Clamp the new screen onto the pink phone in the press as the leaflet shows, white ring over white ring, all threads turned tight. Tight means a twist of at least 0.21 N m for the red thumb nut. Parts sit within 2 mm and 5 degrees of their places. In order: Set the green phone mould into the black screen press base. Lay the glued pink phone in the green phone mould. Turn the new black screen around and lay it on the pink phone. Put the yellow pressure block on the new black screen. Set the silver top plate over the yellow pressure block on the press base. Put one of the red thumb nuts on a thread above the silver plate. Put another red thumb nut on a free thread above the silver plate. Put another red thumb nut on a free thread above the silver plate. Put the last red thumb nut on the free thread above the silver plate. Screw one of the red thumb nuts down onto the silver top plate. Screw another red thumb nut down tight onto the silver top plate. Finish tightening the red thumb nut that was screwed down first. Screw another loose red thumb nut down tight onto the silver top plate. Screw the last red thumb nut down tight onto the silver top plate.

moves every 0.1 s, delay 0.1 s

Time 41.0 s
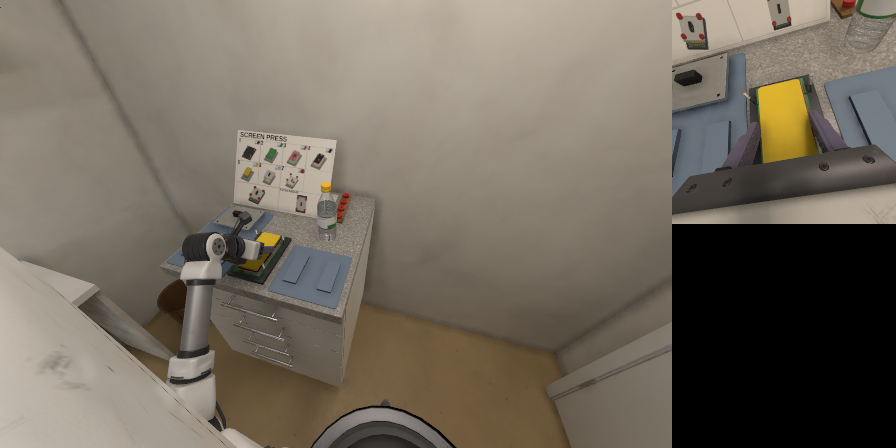C539 R441625376520570569596500472067e440632260

hold
hold
R500502500500500500513
hold
hold
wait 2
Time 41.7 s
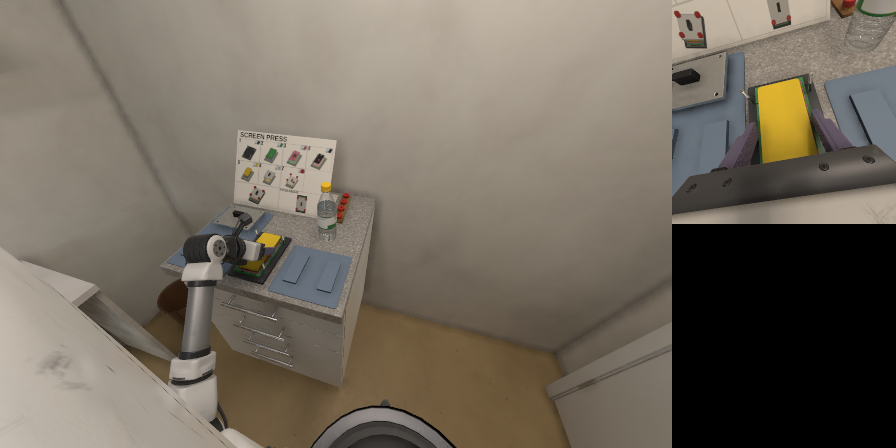C539 R442626376520569569596500472079e441632260

hold
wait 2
R499495500500499500500
R499489501500497500494
R496483506501490500500
R492480513503482500500
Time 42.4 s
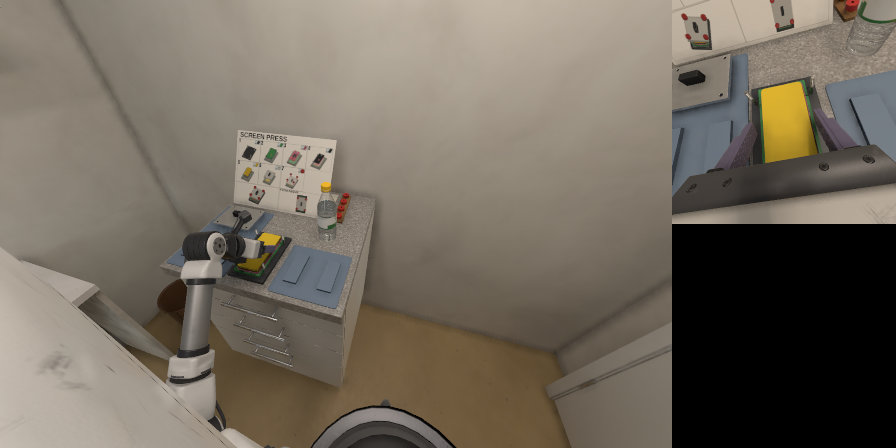C539 R441623377518569570597500476080e440631260

R485481524504473500500
R478486535504467500494
R474493541505465500500
R473498542505464501494
R473502541505463502500e508483543
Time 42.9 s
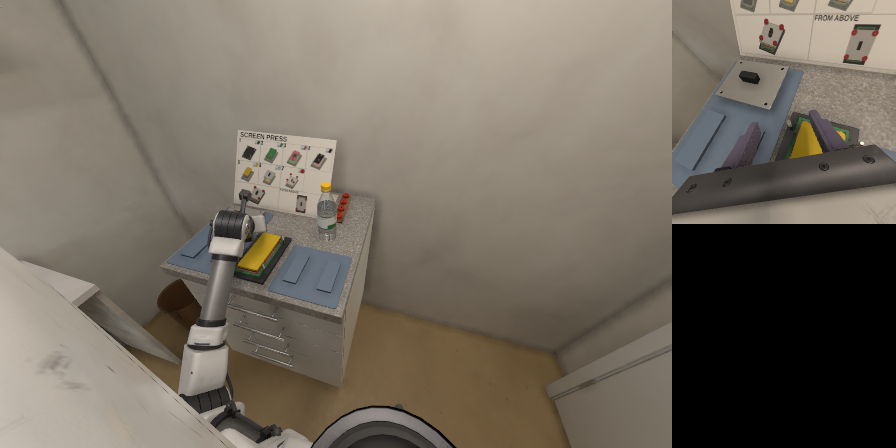C539 R431616392478565573596500529062e440627272

R475504540504463502494e502468544
R476505538504464503500e494447543
R476504535503466504494e498435547
R477502531503468504500e513442550
R480501528502471503494e529452553
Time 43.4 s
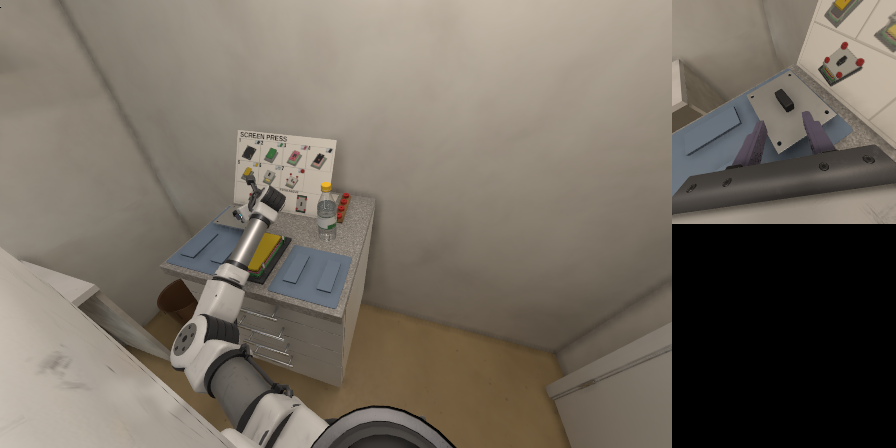C539 R418618413434558548559501581050e441606295

R484501524502475503500e538462550
R488499517501482502494e535470537
R493499510501489501500e526479525
R495499504500494500494e515486513
R498500501500497500500e507493506
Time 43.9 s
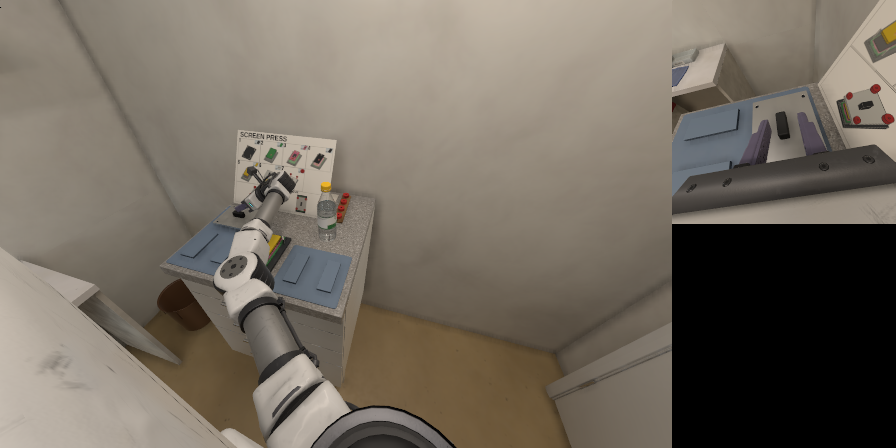C539 R411618422420554524528500596032e457587317

R499500500500499500496e502496503
Re500497501
hold
hold
hold
R495502498
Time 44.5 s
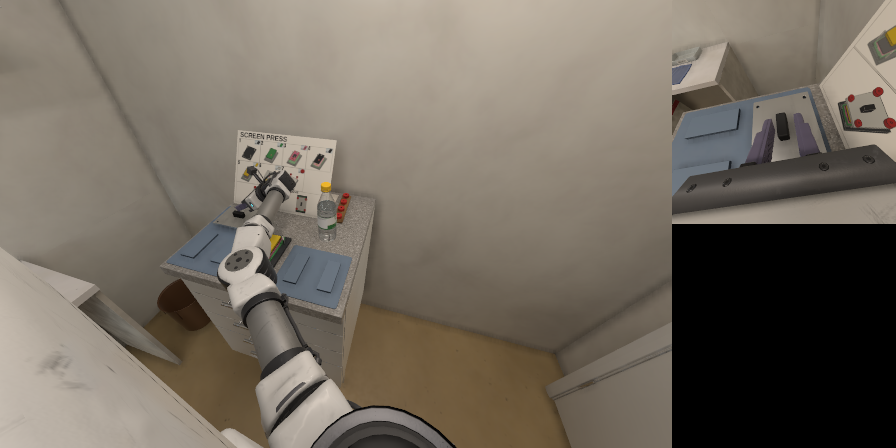C539 R411618422419555523527500596028e459585319

R491504497e494498495
R491508497500501500500e493498495
R494511498e496498498
R497515499
R498516500e502500502
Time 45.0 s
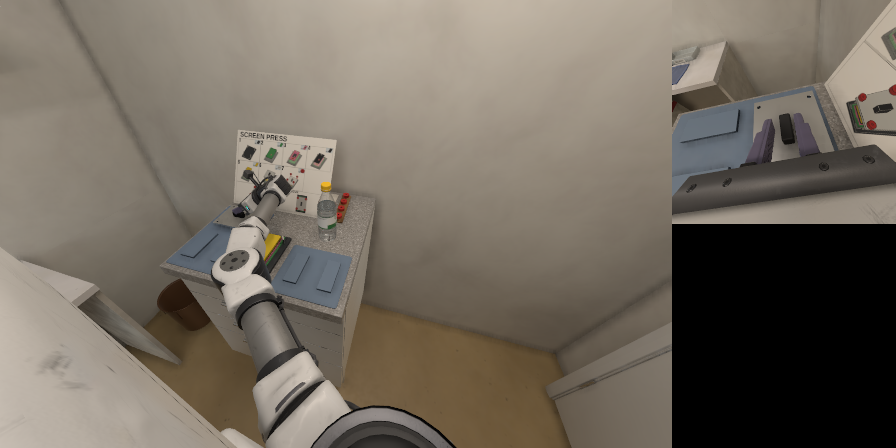C539 R407622421419554523528500596028e456584317

R499515501e503498503
R499510501
R500506500
hold
hold
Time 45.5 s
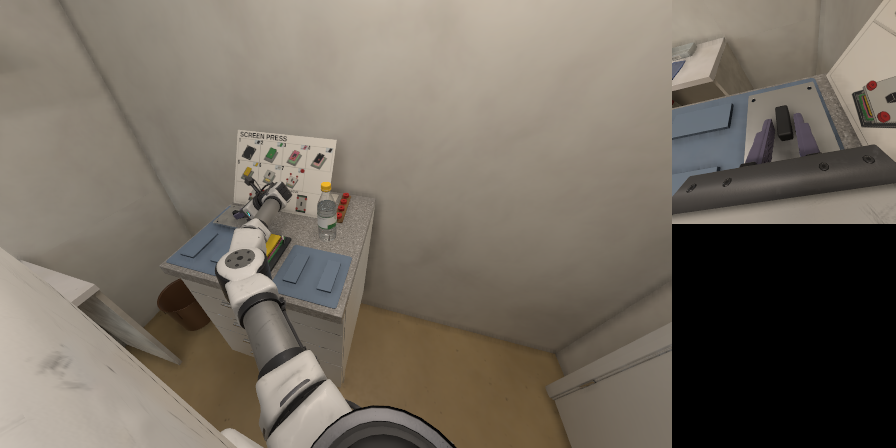C539 R407627421419554523528500596028e457584318

R500500500500500500472
hold
hold
hold
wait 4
R500496499
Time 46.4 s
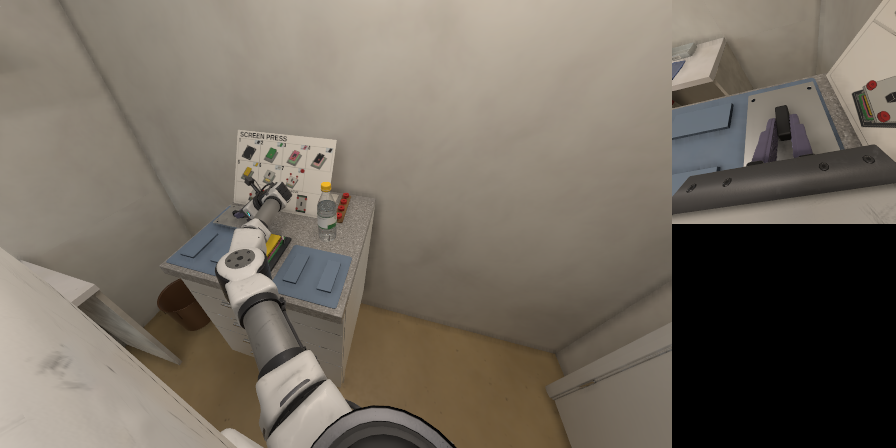C539 R407627421419554523528500596017e457584318

R501489499e497489499
R502479499e497480501
R504472499e496481498
R503476499
R502484500
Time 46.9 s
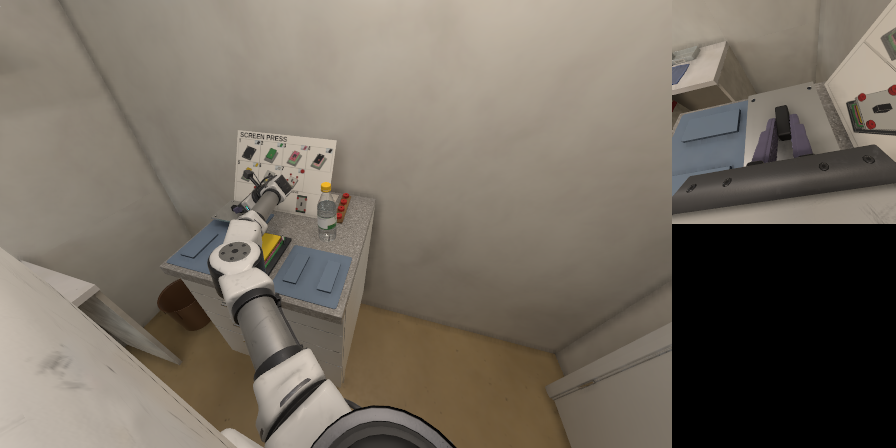C539 R408619421420555523528500596017e456579317

R501491500
hold
hold
R500499500500500501500
hold
hold
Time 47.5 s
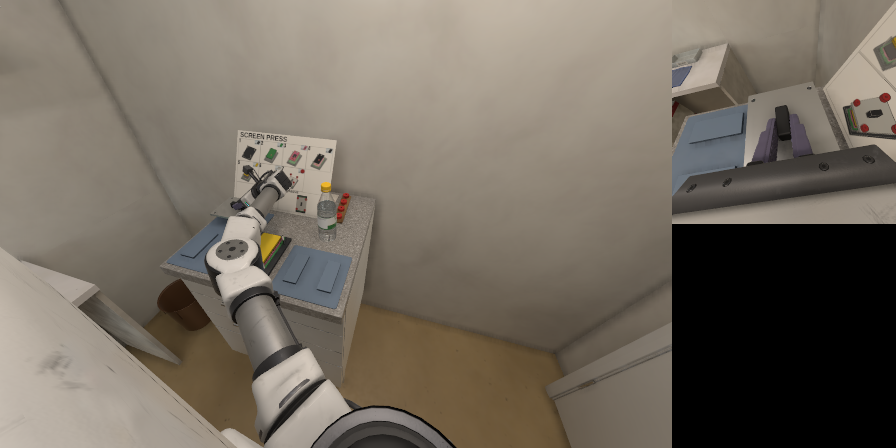C539 R408617421419555523528500596017e456577317

hold
R502499501 B500499501
R504499502 B500499503
R507498503500501500500 B500498505
R508498504500502500500 B500497507
R510498505 B500496508
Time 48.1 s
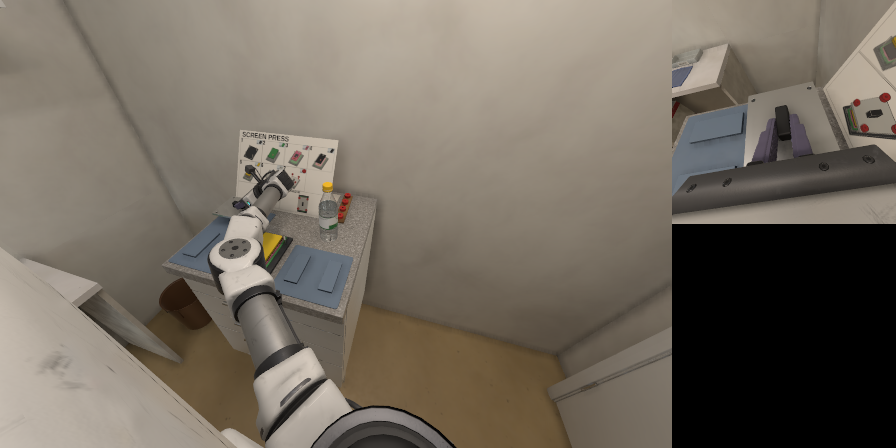C539 R410617422420555524529500596017e457577318

R512499506500502501500 B501495510
R514499507500503501500 B501495511
R515499507500503500500 B501494513
R518498508501503500500 B501493514
R520498509501503500500 B501493516
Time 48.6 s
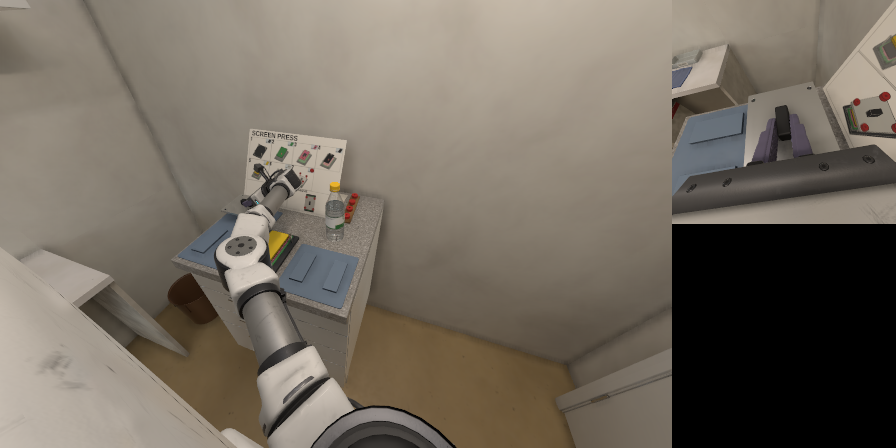C539 R417617425421555527533500594017e459577319

R522499510500503500500 B501492517
R521500510500503500500 B502492518
R524499510500504501500 B502491519
R526499511500505501500 B502491520
R527499510500505500500 B501490521
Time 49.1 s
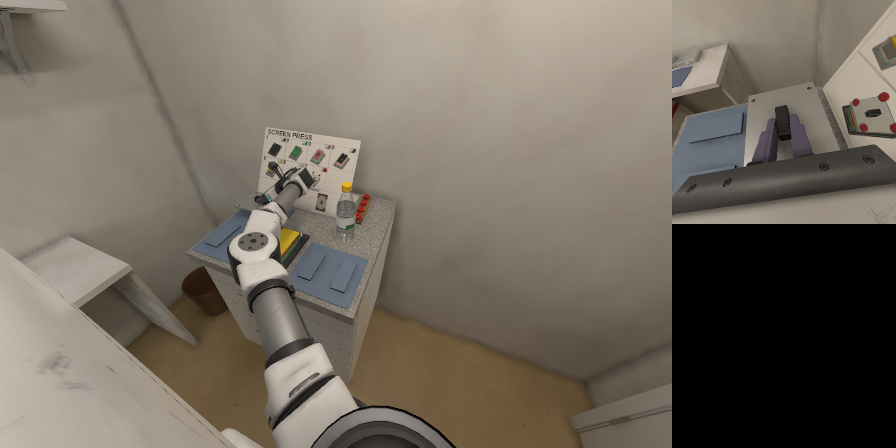C539 R429617431423554533539500592017e464577322

R527498510500504500500 B501490522
R528498510500504500500 B502489523
R530499510500505500500 B502489524
R531499510501505501500 B502489524
R532498509501505501500 B502489524
